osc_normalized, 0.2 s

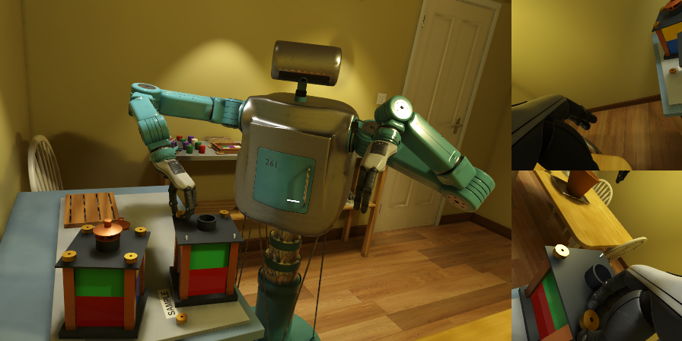R 496 -145 981, 0 0 -100, 26 96 -1, 25, tips 15 27 124, 24 66 125, 7 66 125. L 379 285 1101, 0 0 -100, -100 0 0, 96, tips 15 12 123, 21 -106 124, 4 -106 125. Base. Camera 1226 361 1384, -88 -37 -29, -42 90 11

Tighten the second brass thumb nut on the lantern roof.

[-0.001, -0.001, 0.000, -0.006, 0.001, 0.575, 0.50, 0.000, 0.000, 0.000, 0.000, 0.000, 0.000, 0.000, 0.000, 0.000, 0.000, 0.000, 0.000, 0.000, 0.000, 0.000, -1.00, 0.000, 0.000, 0.000, 0.000, 0.000, 0.000, 0.000, 0.000, 0.000, 0.000, 0.000, 0.000]
